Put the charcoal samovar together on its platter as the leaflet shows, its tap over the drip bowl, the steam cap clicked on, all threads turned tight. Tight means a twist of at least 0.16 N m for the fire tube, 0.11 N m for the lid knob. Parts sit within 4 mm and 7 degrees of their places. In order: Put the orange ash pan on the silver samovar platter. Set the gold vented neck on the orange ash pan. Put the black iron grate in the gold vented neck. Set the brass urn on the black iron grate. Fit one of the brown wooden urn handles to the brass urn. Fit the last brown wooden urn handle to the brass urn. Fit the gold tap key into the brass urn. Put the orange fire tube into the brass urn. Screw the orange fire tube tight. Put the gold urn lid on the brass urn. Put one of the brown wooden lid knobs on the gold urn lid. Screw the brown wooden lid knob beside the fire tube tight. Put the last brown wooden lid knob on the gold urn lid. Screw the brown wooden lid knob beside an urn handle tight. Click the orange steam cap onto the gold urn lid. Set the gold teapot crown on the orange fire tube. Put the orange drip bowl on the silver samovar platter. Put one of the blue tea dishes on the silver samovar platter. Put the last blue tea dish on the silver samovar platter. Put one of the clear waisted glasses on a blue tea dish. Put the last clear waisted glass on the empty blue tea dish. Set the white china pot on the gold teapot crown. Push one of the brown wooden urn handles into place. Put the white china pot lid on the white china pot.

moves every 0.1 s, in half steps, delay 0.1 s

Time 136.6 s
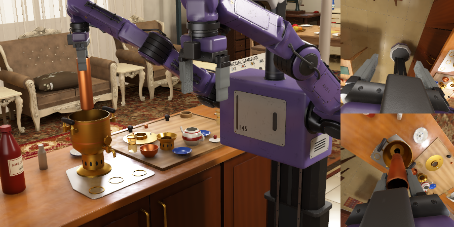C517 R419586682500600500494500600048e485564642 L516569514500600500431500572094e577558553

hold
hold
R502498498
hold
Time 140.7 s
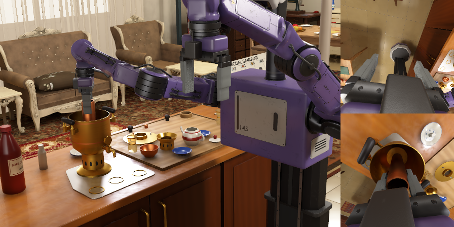C517 R420626683499600500494500600048e481589628 L517569514500600500431500572094e576558553

hold
hold
hold
hold
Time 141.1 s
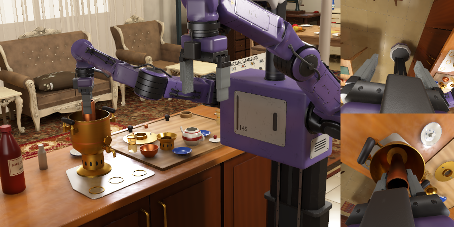C517 R420626683499600500494500600048e481589628 L517569514500600500431500572094e576558553

R500500502502546498500
R500500502500592498500e504486502
R500502502500634498500
R500502502500650500500e506478504
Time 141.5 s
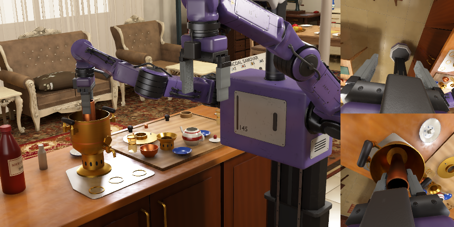C517 R420626683499600500510500599048e481588628 L517569514500600500431500572094e576558553

R500502500500654500500e506478504
R500504500500656500500
R500504500500656500500e506482504
R500504500500656500500
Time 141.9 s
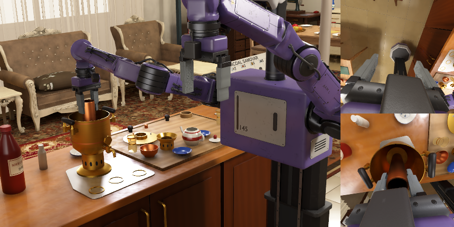C517 R420626683500600501579500561048e482584628 L517569514500600500431500572094e576558553

R498504500500656500500e504486504
R498504500500656500500
R498504500500656500500e502488504
R498504500500656502500
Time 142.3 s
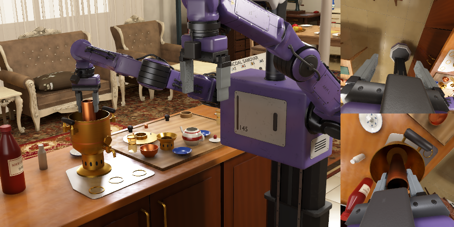C517 R420626683500600501599500483048e483581629 L517569514500600500431500572094e576559553

R498504500500656502500e504490502
R498504500500648502500
R498504500500608502500
R498504500500564502500
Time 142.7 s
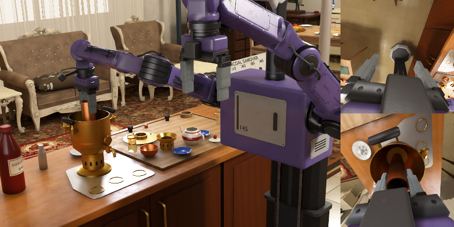C517 R420627683501600500554500416048e484578630 L517569514500600500431500572094e576558553

hold
hold
hold
hold
